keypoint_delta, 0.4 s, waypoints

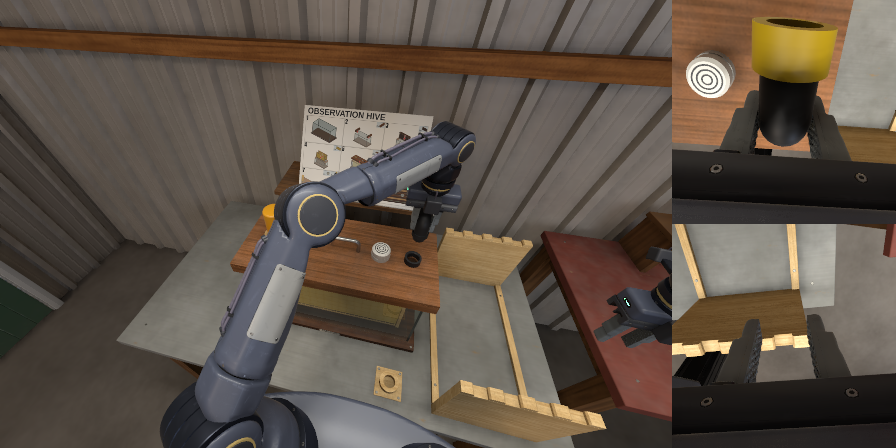R 526 491 192, 0 100 0, 97 0 -24, 36. L 219 463 461, 0 100 1, 97 0 -23, 34. Base. Camera 891, 0 71 71, 100 0 0

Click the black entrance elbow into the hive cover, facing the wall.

R500500500500500500500500500 L497546486491500501510500497 B500500500
